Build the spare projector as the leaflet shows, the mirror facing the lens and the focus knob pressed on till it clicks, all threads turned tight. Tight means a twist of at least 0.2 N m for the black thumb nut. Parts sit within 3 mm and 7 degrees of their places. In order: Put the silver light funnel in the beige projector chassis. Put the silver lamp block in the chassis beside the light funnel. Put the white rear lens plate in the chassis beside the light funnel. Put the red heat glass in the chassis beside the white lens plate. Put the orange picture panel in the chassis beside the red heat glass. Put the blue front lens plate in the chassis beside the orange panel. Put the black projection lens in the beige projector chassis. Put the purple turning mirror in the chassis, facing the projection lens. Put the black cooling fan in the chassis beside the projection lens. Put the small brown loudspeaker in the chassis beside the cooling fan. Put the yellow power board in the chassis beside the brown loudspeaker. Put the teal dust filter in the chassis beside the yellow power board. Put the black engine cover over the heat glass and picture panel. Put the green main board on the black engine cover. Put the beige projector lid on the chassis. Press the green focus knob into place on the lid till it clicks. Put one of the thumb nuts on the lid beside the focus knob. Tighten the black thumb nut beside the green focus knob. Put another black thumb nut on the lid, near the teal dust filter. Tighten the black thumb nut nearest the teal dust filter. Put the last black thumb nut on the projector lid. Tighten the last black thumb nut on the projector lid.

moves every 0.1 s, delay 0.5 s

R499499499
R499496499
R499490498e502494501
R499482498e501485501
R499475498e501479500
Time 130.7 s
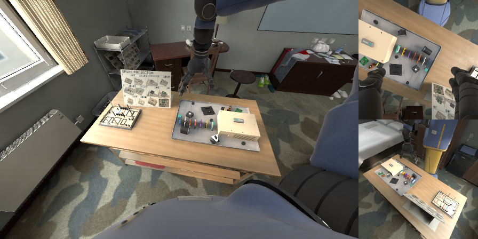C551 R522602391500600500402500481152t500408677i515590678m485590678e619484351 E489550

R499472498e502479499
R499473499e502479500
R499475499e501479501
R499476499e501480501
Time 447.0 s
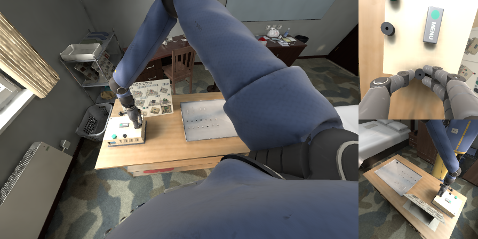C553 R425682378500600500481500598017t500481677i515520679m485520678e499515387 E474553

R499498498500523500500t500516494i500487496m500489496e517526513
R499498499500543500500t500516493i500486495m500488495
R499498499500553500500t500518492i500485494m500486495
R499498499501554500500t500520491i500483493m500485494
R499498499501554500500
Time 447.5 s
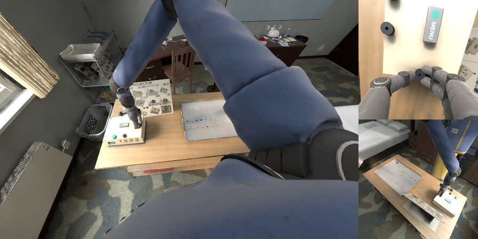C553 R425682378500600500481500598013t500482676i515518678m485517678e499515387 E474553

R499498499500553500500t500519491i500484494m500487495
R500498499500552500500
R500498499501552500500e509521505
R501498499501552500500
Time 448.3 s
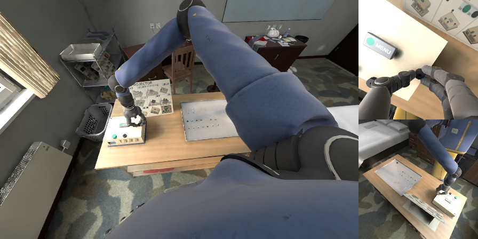C553 R424682378500600500588500547011t500483676i515517678m485516677e512534395 E474553

R502498498500549500500
R502498497500547500500
R501498497500547499500t500520491e500505501
R501498497500549499500
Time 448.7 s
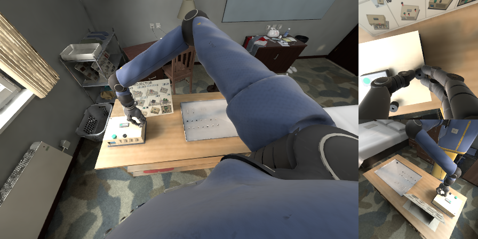C553 R424682379500600500594500465011t500482676i515517678m485516677e517545397 E474553

R501497496501551500500
R502498496500552500500e506519501
R502498496500552500500t500521490i500486494e505516501
R501498496500551500500e504517500
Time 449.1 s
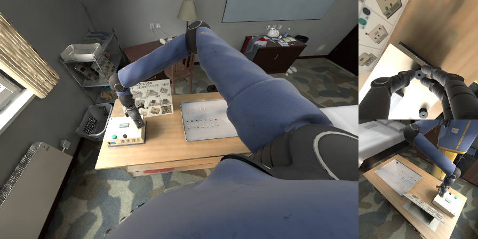C553 R424683379500600500556500417011t500482676i515516678m485516677e520551398 E474553

R501497496500551500500e505519500
R500497496500552500500e505516500
R500497495500552500500e505516500
R500497495500551500500t500522490i500485494m500487495e503517499
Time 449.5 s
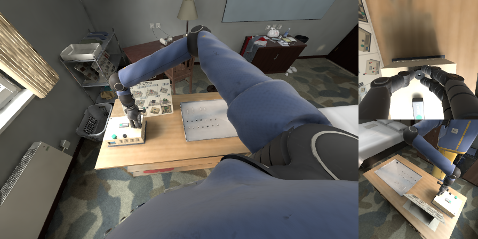C553 R424682379500600500487500401011t500482676i515516677m485516677e522555398 E474553

R499498496500550500500e504515499
R499497496500550500500e504515499
R499497496500549500500e504514499
R498497496500549500500e501515498
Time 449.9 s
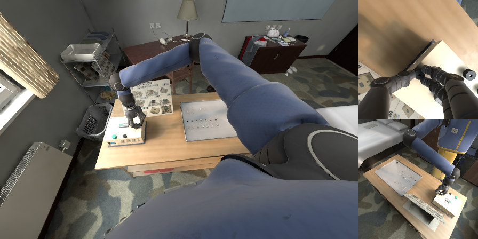C553 R425681379500600500417500443011t500482676i515516677m485516677e525562399 E474553

R498497496501549500500t500520491e500514498
R498497496501547500500e500513498
R498497497500532500500e501508499
hold
